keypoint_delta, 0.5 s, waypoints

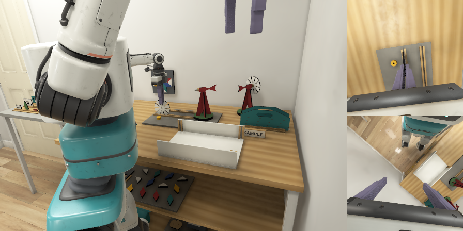R 168 10 581, 0 100 0, -18 0 98, 128. L -101 408 1268, 0 100 0, 40 0 92, 5. Base. Camera 1311, -3 37 93, 100 7 0

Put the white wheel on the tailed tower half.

L501482500498501495502501504
